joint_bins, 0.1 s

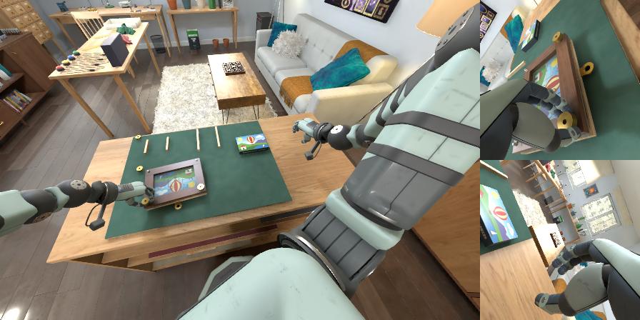R joints 170 28 -64 134 -42 22 -69, 368 -495 161, 30 -28 -91, 94 -8 33, 39, tips 13 13 105, 20 65 105, 5 65 106, -8 34 55. L joints 126 19 15 98 -16 -27 -81, 494 107 59, 0 0 -100, -14 99 0, 18, tips 13 -22 104, 20 -52 106, 5 -54 105, -8 -36 47. Torso joints 675. Base. Head -34 52. Camera 115 -42 601, 51 -34 -79, -56 -83 0

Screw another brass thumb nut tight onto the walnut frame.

128 128 128 128 128 128 128 123 128 128 128 128 128 128 128 128 128 128 128 128 119 120 127 107 117 96 107 11 128 128 128 128 128 128 128 128 128 128 128 128 128 128 128 128 128 128
